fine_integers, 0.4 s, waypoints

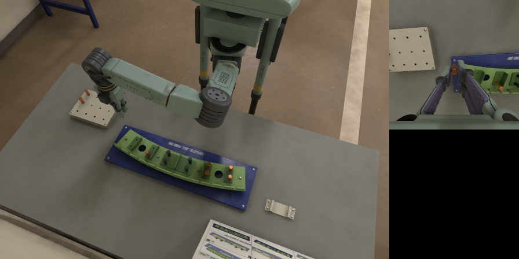R 564 -310 989, 0 -1 -100, 7 100 -1, 13. Base. Camera 985 176 1823, -45 -20 -87, -36 93 -3
56418,-31024,98864,1055,31374,-130,1289,0,0,0

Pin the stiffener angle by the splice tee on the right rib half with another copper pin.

62181,-17690,98333,1831,31400,29,850,-6,2,0
